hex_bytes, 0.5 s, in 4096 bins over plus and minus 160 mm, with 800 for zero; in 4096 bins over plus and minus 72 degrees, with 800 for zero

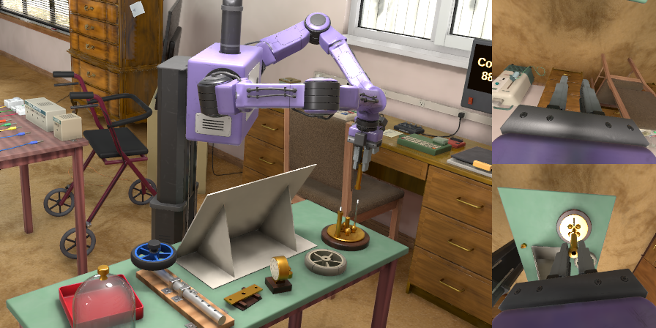R 400 635 1725, -1 100 -1, 82 0 -57, 18. L 484 653 1963, 24 95 19, -63 0 77, 26. Base. Camera 884, 2 35 94, 100 -6 0

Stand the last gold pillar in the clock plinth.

8198008CA800800800FFF800800800800800800B8E800800800
